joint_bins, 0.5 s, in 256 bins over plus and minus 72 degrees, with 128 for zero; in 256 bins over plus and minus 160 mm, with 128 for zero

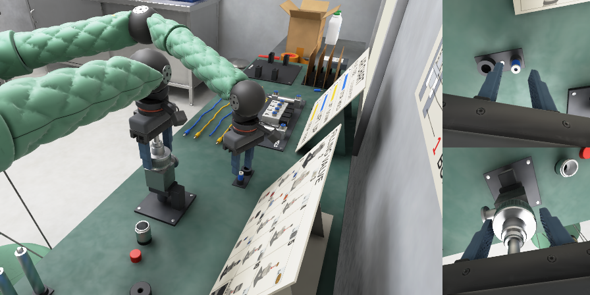R joints 114 34 -105 109 -72 82 -83, 710 -60 938, 0 1 -100, -44 -90 -1, 68. L joints 103 21 -107 77 104 -81 8, 917 34 844, 0 0 -100, -71 -71 0, 39. Torso joints 477. Camera 871 -672 1378, -1 83 -56, 100 4 3

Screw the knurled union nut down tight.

128 128 128 128 127 128 124 64 128 128 128 128 128 128 128 90 128
